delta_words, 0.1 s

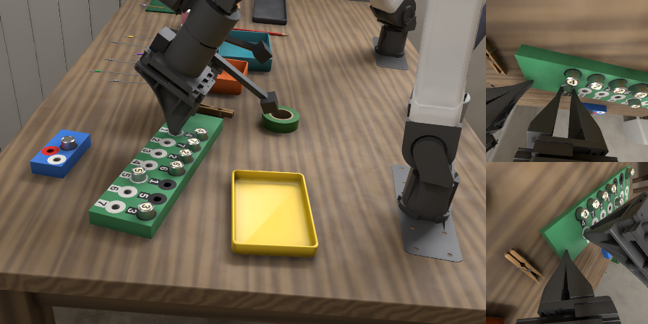R -51 377 716, -32 78 -54, -41 -63 -66, 0. L -68 373 654, -48 87 14, -26 1 -97, 19. Camera 407, 4 55 83, 100 -8 0

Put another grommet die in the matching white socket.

L away 2 tipaway 1 open 14
